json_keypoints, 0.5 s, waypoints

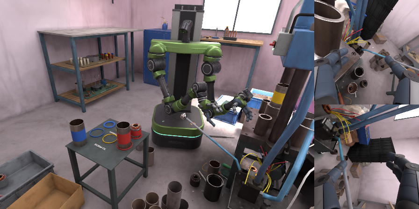R 589 194 585, 88 44 -19, 18 7 98, 93, tips 0 -56 146, 12 55 147, -12 54 146. L 511 375 569, 92 -6 -38, 10 -92 39, 86, tips 0 52 145, 12 -51 147, -12 -51 147. Base. Camera 1541 -83 1119, -89 -7 -45, -10 99 4
{"right": {"points": [483.9, 140.9, 608.7, 578.8, 189.6, 529.8, 599.4, 197.8, 640.9], "thumb": [0.0, -55.8, 145.6], "index": [11.5, 54.9, 146.8], "middle": [-11.5, 54.3, 146.5]}, "left": {"points": [400.1, 382.2, 615.6, 515.9, 326.0, 590.1, 505.3, 423.1, 548.6], "thumb": [0.0, 52.4, 145.3], "index": [11.5, -50.9, 146.9], "middle": [-11.5, -50.9, 146.8]}, "base": [0.0, 0.0, 0.000]}

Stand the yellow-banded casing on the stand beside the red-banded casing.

{"right": {"points": [429.3, 186.6, 718.5, 488.4, 295.5, 670.7, 536.5, 250.6, 763.8], "index": [11.5, 55.3, 146.8], "middle": [-11.5, 54.7, 146.4]}, "left": {"points": [447.8, 325.2, 577.3, 572.1, 283.1, 575.7, 561.2, 386.1, 551.3], "thumb": [0.0, 51.7, 146.0], "index": [11.5, -50.5, 146.9], "middle": [-11.5, -51.4, 146.8]}, "base": [0.0, 0.1, 0.000]}
